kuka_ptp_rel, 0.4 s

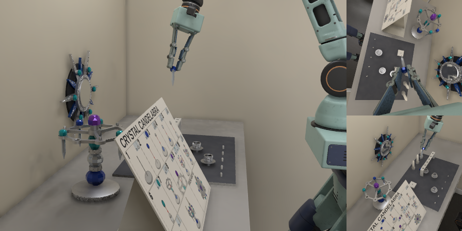R joints 25 20 1 85 21 72 -147, 544 -124 1136, 20 29 -94, 85 42 31, 18. Torso joints 354. Base. Camera 338 1184 1268, 15 -96 -23, -99 -16 2

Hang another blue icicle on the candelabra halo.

PTP_REL {A1 -9.54, A2 -1.33, A3 4.59, A4 1.46, A5 -7.26, A6 -7.74, A7 0.72}
GRIP(12.6)
